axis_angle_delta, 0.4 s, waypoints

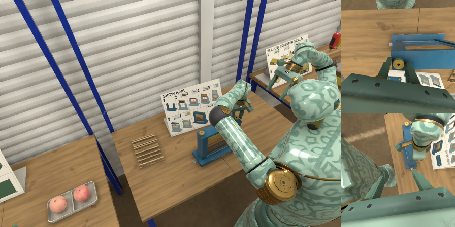R 300 -195 445, 17 50 -85, 95 -33 0, 74. L 436 -117 243, 1 0 -100, 55 83 0, 36. Base. Camera 34 685 1139, 56 -45 -70, -70 -71 -9

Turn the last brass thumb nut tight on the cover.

right position: 0.0 0.0 0.0; rotation: -0.92 -0.19 0.35 0.1
left position: -0.3 0.0 0.0; rotation: 0.00 0.00 1.00 46.4
base: 0.0 0.0 0.0
